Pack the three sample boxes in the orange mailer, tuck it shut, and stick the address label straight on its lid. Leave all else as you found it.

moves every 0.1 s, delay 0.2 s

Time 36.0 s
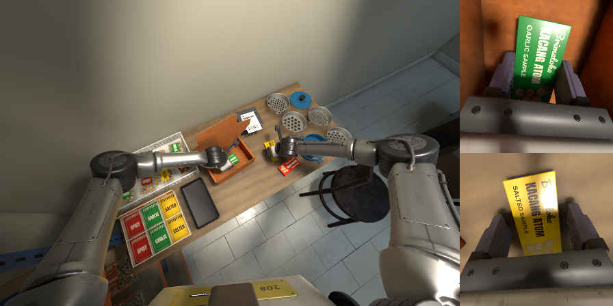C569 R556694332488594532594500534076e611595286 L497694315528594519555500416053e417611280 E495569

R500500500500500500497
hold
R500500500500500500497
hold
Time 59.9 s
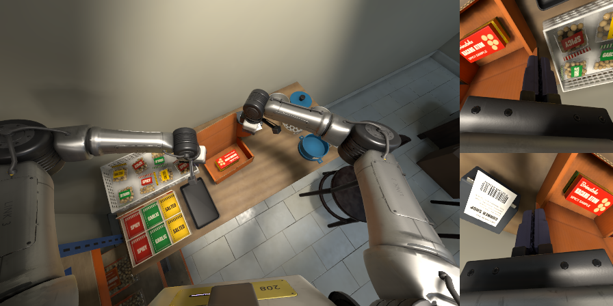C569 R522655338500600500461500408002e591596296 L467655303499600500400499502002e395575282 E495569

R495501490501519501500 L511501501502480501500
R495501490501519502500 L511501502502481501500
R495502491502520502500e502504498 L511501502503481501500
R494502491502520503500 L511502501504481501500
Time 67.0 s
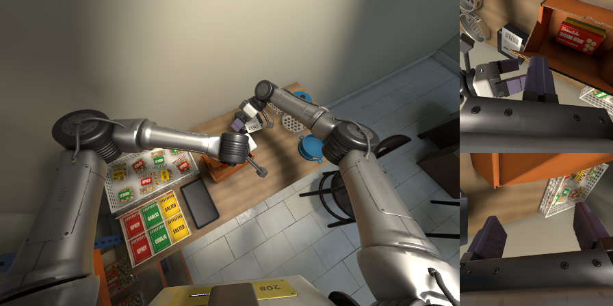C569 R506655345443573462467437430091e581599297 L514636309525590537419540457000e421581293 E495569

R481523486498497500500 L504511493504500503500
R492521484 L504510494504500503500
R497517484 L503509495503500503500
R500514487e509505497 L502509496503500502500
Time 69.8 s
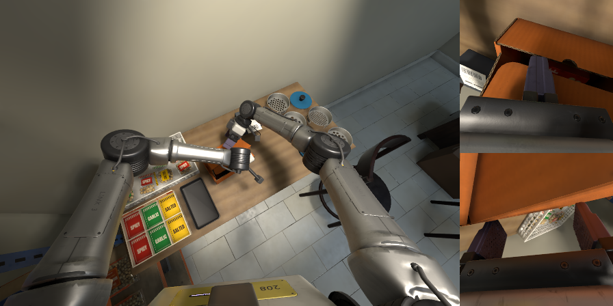C569 R496670333445570454494442419091e570610294 L515671308514596525417526450000e432598290 E495569

R506503496508489506500 L502509497
R506504496509489507500 L502507497
R504504496509489507500 L502503496
R503505494509488507500 L502500496
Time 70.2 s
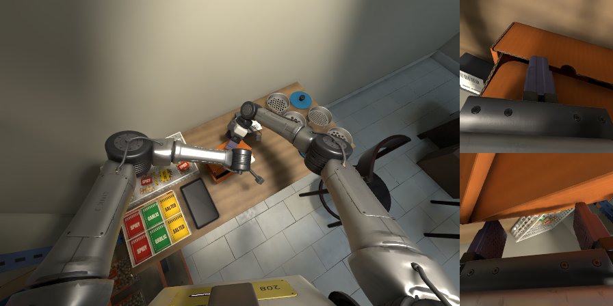C569 R498670332446570454507449414091e572610294 L515674307513596524417524450000e433599290 E495569

R501506494510488508500 L503498495
R498505495510488508500 L503499494
R498504495509489507500 L503499496
R498504495508490506500 L502500498
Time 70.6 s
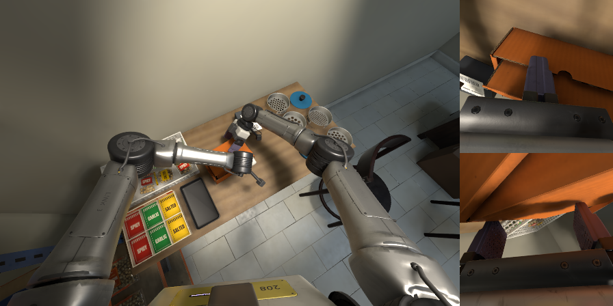C569 R498672330445570454526462411091e574612293 L516674305513596524417524450000e434600289 E495569

R498504496507492506500 L502500498
R498504496507492506500 L502499496
R498504495508490507500e502501499 L502494490
R498504495510488508500 L501487484
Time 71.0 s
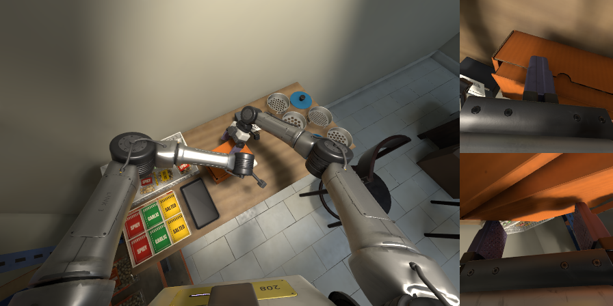C569 R497673328446570454541474412091e574613292 L517674304513596525417524450000e435600289 E495569

R498505495510488508500 L501484482
R498505495509489507500 L501484482
R498504496508491506500 L497482483
R498503497506493505500 L492477481
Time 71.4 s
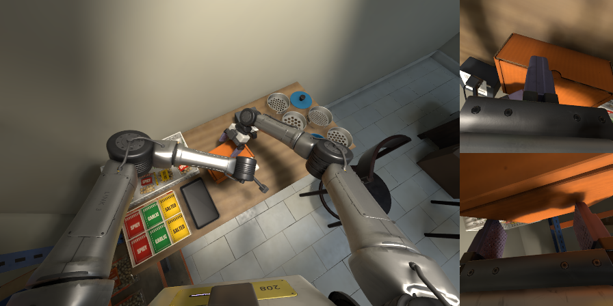C569 R496674326446570454556490418091e574614291 L518669298513596525417524450000e434599290 E495569

R499504498504496503500 L486471478
R499504498 L484467475
R500498501 L486470477
R500489504 L489476482
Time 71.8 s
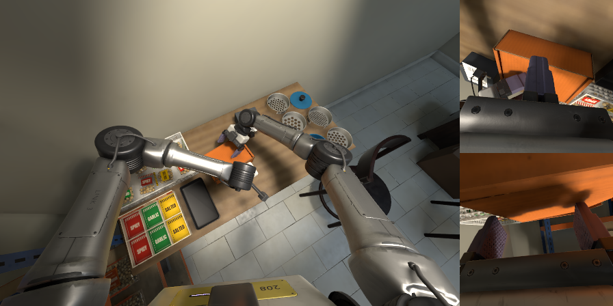C568 R496674325446570454563498423091e574615291 L514659290513596525417524450000e431595291 E495569

R503478509 L494487490
R509472512 L498495497
R512473512
R510478508501500501460e511486505
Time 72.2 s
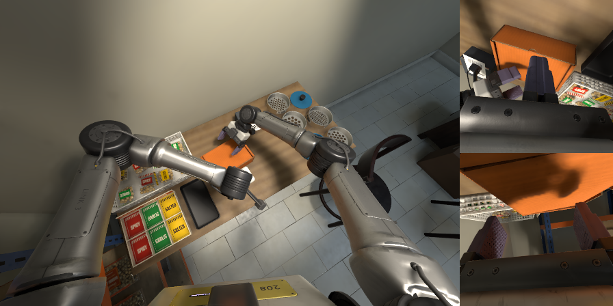C569 R496668327446570454563499423091e575613292 L510650284513596525417524450000e426590292 E495569

R508488506504502502460
R509497504508505502460
R512503504512508503500
R513504504514510504500
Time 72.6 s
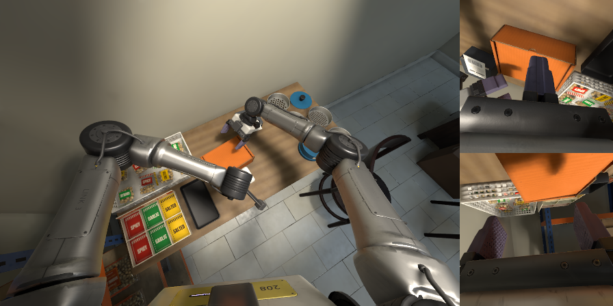C569 R501661331444571458562503422091e580608293 L510651284513596525417524450000e426590291 E495569

R513503505515511504460
R513503505515510504460
R514503505515510504468
R514503505516510504500
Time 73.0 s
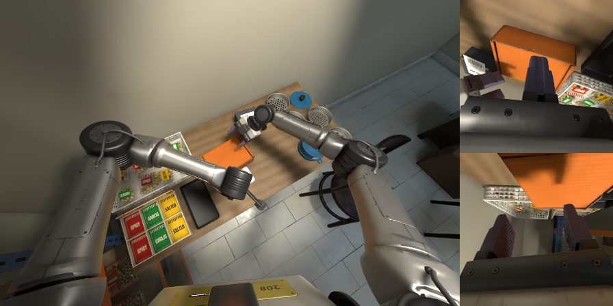C569 R506662333436575481550522416062e593610289 L510651284513596525417524450000e426590291 E495569

R514502505516510504500
R514502505516510504500
R515502505515510503500
R515502505515510502500
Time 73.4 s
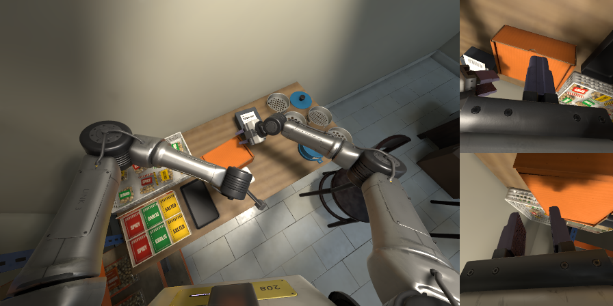C569 R512663335431572507536543417034e604611282 L510651284513596525417524450000e426590291 E495569

R515502505516510501500
R515502505516510501500
R515502505516510500500
R515502505516510499500
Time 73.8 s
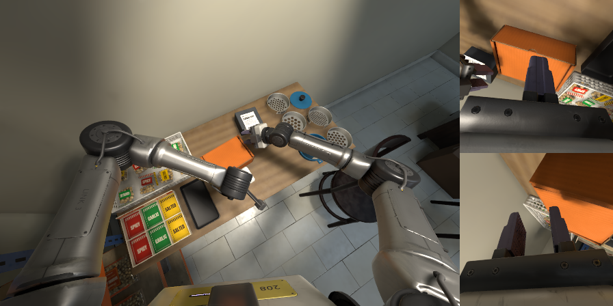C569 R518664337432566533524562425034e612612275 L510651284513596525417524450000e426590291 E495569

R515501505516510499500
R516501505516510498500
R516501505516510498500
R516501504516510497500
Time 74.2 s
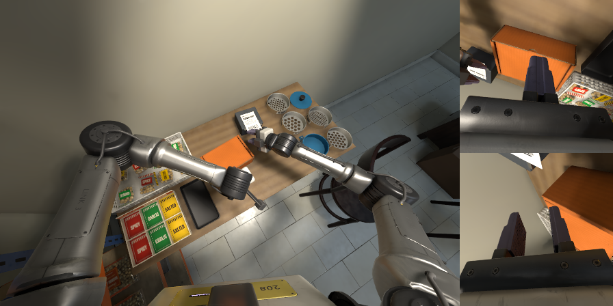C569 R524665339439556556514577438034e615620265 L510651284513596524417524450000e426590291 E495569

R516501504516510497500
R516501504516510497500
R516501504516511497500
R516501504516511496500
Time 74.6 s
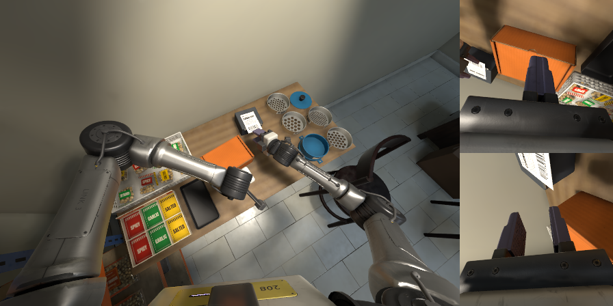C569 R531665341450544575510589455034e613632252 L510651284513596524417524450000e426590292 E495569

R514501503514509497500
R511500502511507498500
R507500502506504499500
hold
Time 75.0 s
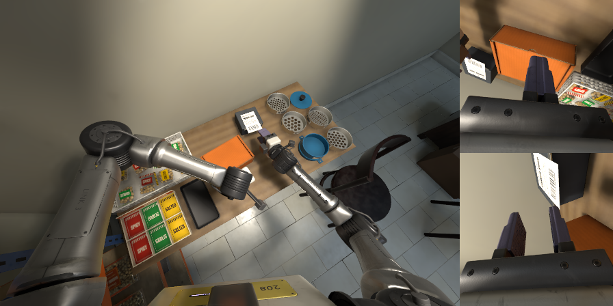C569 R537665342462529588509596473034e605644238 L510651284513596524417524450000e426590292 E495569

hold
hold
R494509507
R489518514
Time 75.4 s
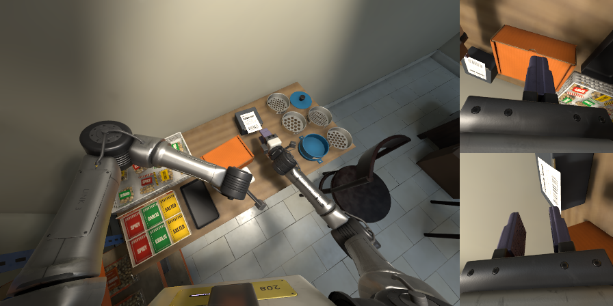C569 R538665342464526590509597476034e602646234 L510651284513596525417524450000e426590291 E495569

R485522519500501500500
R486520520500501500494
R489516518
R492511517
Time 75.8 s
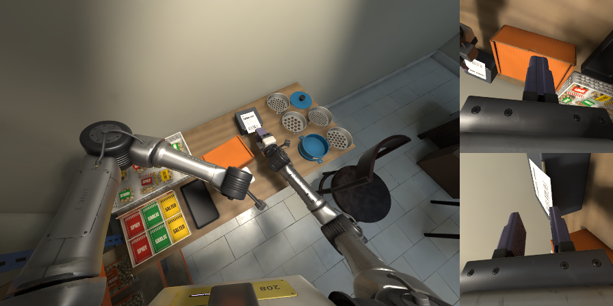C569 R534672348465526590509597476034e595649237 L510651284513596525417524450000e426590291 E495569

R494507516
R494505515
R496502509
hold
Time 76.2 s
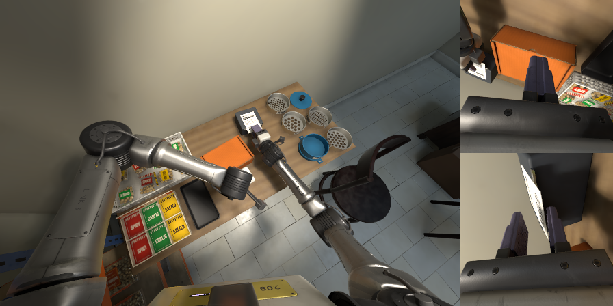C569 R530676355465526590509597476028e586650243 L510651284513596525417524450000e426590291 E495569

hold
R501500500500500499472
hold
R500500500
